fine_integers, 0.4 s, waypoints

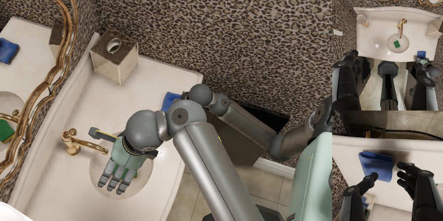R 519 -313 933, 26 -13 -96, -21 96 -18, 43, tips 0 -31 145, 23 30 147, 0 30 146, -23 30 146. L 578 81 1426, 26 -1 -97, 0 -100 0, 126, tips 0 76 145, 23 -74 147, 0 -74 147, -23 -74 147. Camera 423 346 2349, 10 -41 -91, -95 -31 4
51877,-31278,93298,-3333,28698,-2286,4328,0,-3146,14529,2303,2988,14675,0,2952,14609,-2303,2989,14621,57818,8059,142571,31102,-40,4062,12610,0,7574,14486,2303,-7405,14655,0,-7405,14655,-2303,-7405,14655

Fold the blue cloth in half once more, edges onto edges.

52557,-30282,93371,-1626,28770,-2681,4391,0,-3179,14540,2303,3006,14657,0,2991,14615,-2303,2966,14594,57804,8053,142571,31113,-40,4058,12610,0,7574,14486,2303,-7405,14655,0,-7405,14655,-2303,-7405,14655
